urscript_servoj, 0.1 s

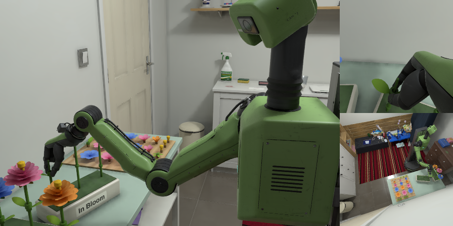R joints 48 2 86 -91 34, 715 -155 179, 18 31 -93, 89 -46 2, 5, tips 15 31 124, 16 58 125, 6 44 67, -10 42 59. Torso joints 595. Base. Camera 170 621 643, 19 -93 -30, -98 -20 -1
servoj([0.8381, 0.0279, 1.5036, -1.5830, 0.5858])
rq_move(242)
set_thumb([0.015, 0.031, 0.124])
set_index([0.016, 0.058, 0.125])
set_middle([0.006, 0.044, 0.067])
set_ring([-0.010, 0.042, 0.059])
set_torso([0.595])
set_base([0.000, 0.000, 0.0000])

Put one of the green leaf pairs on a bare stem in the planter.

servoj([0.7932, 0.0272, 1.4934, -1.5279, 0.5875])
rq_move(255)
set_thumb([0.015, 0.036, 0.123])
set_index([0.016, 0.053, 0.124])
set_base([0.000, 0.000, 0.0002])
